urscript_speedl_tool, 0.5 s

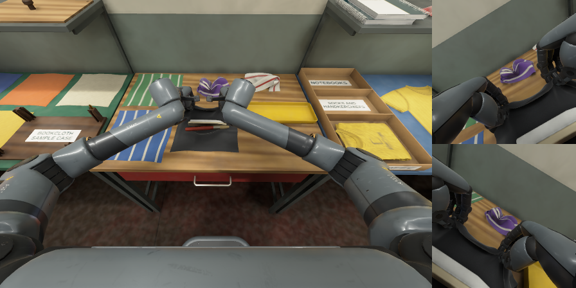R 26 483 529, -16 98 13, 0 -13 99, 0, tips 17 43 121, 24 57 124, 6 55 124, -13 52 121. L -106 483 531, 15 98 13, 0 14 -99, 0, tips 17 -43 121, 24 -57 124, 6 -55 123, -13 -52 121. Base. Head 0 55. Camera 1304, 0 82 57, 100 0 0

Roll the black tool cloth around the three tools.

speedl(in_tool([-0.003, 0.016, 0.022, 0.15, -0.03, 0.02]), a=5) # right
rq_move(255) # right
set_thumb([0.000, 0.000, 0.000]) # right
set_index([0.000, 0.000, 0.000]) # right
set_middle([0.000, 0.000, 0.000]) # right
set_ring([0.000, 0.000, 0.000]) # right
speedl(in_tool([-0.004, -0.016, 0.023, -0.14, -0.03, -0.02]), a=5) # left
rq_move(255) # left
set_thumb([0.000, 0.000, 0.000]) # left
set_index([0.000, 0.000, 0.000]) # left
set_middle([0.000, 0.000, 0.000]) # left
set_ring([0.000, 0.000, 0.000]) # left
set_base([0.000, 0.000, 0.000])
set_head([0.00, 0.00])
